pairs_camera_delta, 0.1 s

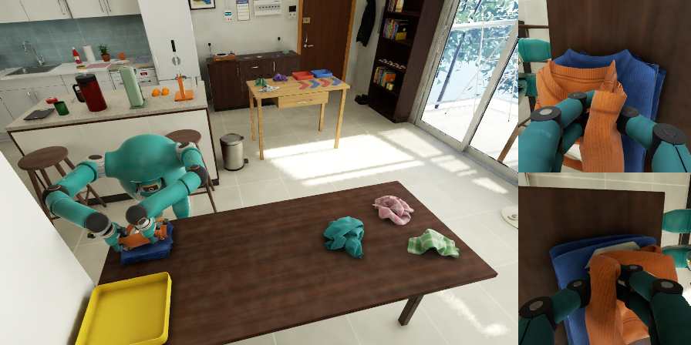R -580 295 1126, -5 51 86, -20 -85 49, 5, tips 0 -12 145, 12 10 147, -12 10 147. L -447 269 1146, -5 50 87, 21 85 -48, 2, tips 0 10 145, 12 -9 148, -12 -9 148. Base. Camera 959, -5 -82 -58

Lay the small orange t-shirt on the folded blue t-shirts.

R: position x=+2 y=+16 z=+2 rotation rx=+2.6 ry=-0.2 rz=+0.1 grip=-5 thumb thumb_x=+0 thumb_y=+12 thumb_z=-5 index index_x=+0 index_y=-12 index_z=-5 middle middle_x=+0 middle_y=-11 middle_z=-5 | L: position x=+2 y=+16 z=+1 rotation rx=+2.2 ry=-0.5 rz=+0.5 grip=-2 thumb thumb_x=+0 thumb_y=-14 thumb_z=-7 index index_x=+0 index_y=+15 index_z=-7 middle middle_x=+0 middle_y=+14 middle_z=-6 | base forward=+0 left=+0 turn_left=+0.0
